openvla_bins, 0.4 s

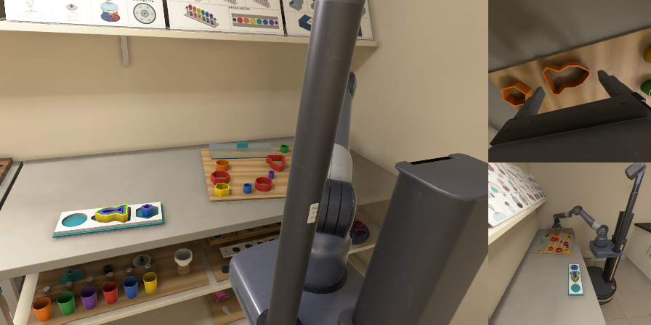R 303 -38 1264, -7 90 43, 24 44 -87, 107. Base. Camera 558, 7 -90 -44

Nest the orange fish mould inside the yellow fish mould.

130 131 132 128 129 129 247 128 128 128
